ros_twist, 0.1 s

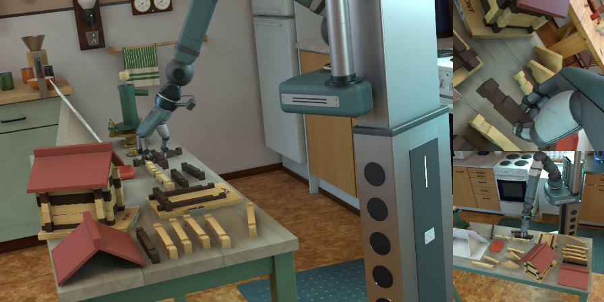R 428 402 97, 11 -21 -97, 44 89 -14, 12, tips 15 34 124, 24 61 125, 6 61 125. Base. Camera -1053 1502 550, 72 -65 -24, -69 -72 -11

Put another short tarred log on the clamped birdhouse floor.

twist: {linear: {x: 0.000, y: 0.000, z: 0.000}, angular: {x: 0.00, y: 0.00, z: 0.00}}
gripper: {position: 0.000}
thumb: {thumb_x: 0.000, thumb_y: 0.000, thumb_z: 0.000}
index: {index_x: 0.000, index_y: 0.000, index_z: 0.000}
middle: {middle_x: 0.000, middle_y: 0.000, middle_z: 0.000}
cmd_vel: {linear: {x: 0.000, y: 0.000}, angular: {z: 0.00}}
